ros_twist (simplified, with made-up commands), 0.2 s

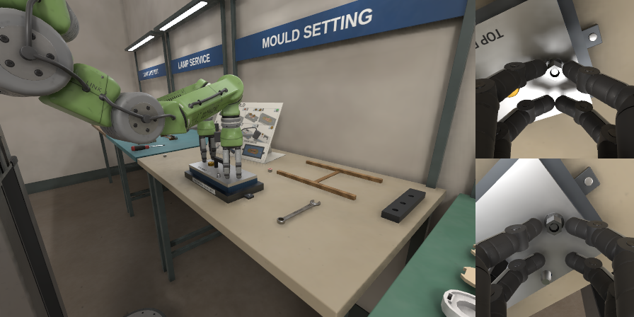R 457 -93 73, 0 0 -100, -60 -80 0, 20, tips 19 -18 146, 18 18 147, -18 18 146, -18 -18 146. L 484 114 74, 0 0 -100, 39 92 0, 13, tips 18 14 146, 18 -15 147, -18 -7 144, -18 8 144. Base. Camera 62 -655 325, 57 77 -29, 80 -60 -3

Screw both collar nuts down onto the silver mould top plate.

right_twist: {linear: {x: -0.010, y: -0.035, z: 0.002}, angular: {x: 0.00, y: 0.00, z: 2.19}}
right_gripper: {position: 0.020}
right_thumb: {thumb_x: 0.000, thumb_y: 0.000, thumb_z: 0.000}
right_index: {index_x: 0.000, index_y: 0.000, index_z: 0.000}
right_middle: {middle_x: 0.000, middle_y: 0.000, middle_z: 0.000}
right_ring: {ring_x: 0.000, ring_y: 0.000, ring_z: 0.000}
left_twist: {linear: {x: 0.010, y: 0.035, z: -0.004}, angular: {x: 0.00, y: 0.00, z: 2.00}}
left_gripper: {position: 0.018}
left_thumb: {thumb_x: 0.000, thumb_y: 0.008, thumb_z: 0.000}
left_index: {index_x: 0.000, index_y: -0.014, index_z: 0.001}
left_middle: {middle_x: 0.000, middle_y: -0.009, middle_z: -0.001}
left_ring: {ring_x: 0.000, ring_y: 0.007, ring_z: 0.000}
cmd_vel: {linear: {x: 0.000, y: 0.000}, angular: {z: 0.00}}
